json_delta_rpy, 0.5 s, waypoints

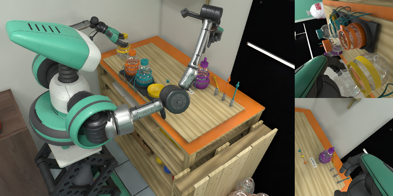R 594 -163 1310, 1 1 -100, 86 50 1, 40, tips 15 20 125, 24 74 126, 6 74 125, -10 40 66, -22 39 59. L 555 488 1051, 85 6 -52, 5 98 19, 57, tips 15 -10 125, 24 -83 125, 5 -82 125, -10 -43 56, -22 -42 51. Base. Camera -162 -789 1848, 44 61 -66, 82 -57 2

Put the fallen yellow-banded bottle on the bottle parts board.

{"right": {"position": {"x": -0.2, "y": -0.2, "z": 0.0}, "thumb": {"thumb_x": 0.1, "thumb_y": -0.1, "thumb_z": 0.4}, "middle": {"middle_x": -0.1, "middle_y": -0.1, "middle_z": 0.4}, "ring": {"ring_x": -0.1, "ring_y": -0.7, "ring_z": -0.7}, "little": {"little_x": 0.0, "little_y": 0.2, "little_z": 0.3}}, "left": {"position": {"x": 21.8, "y": 7.3, "z": -48.7}, "rotation": {"roll": -0.8, "pitch": -4.0, "yaw": -0.1}, "grip": 0.44, "thumb": {"thumb_x": 2.4, "thumb_y": -40.0, "thumb_z": -10.0}, "index": {"index_x": -1.7, "index_y": 20.9, "index_z": -3.2}, "middle": {"middle_x": 0.1, "middle_y": 18.5, "middle_z": -4.3}, "ring": {"ring_x": 0.3, "ring_y": 0.5, "ring_z": 0.2}, "little": {"little_x": 0.4, "little_y": -0.1, "little_z": -0.2}}, "base": {"forward": 0.2, "left": 0.0, "turn_left": 0.0}}
